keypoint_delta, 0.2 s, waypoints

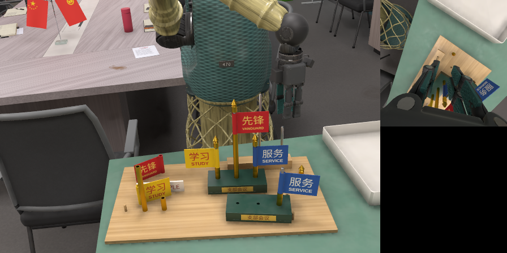R 238 544 1049, -1 100 -2, 26 -1 -96, 30. Base. Camera 765, -4 48 88, 100 8 0

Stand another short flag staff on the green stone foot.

R502519521499500503502501504
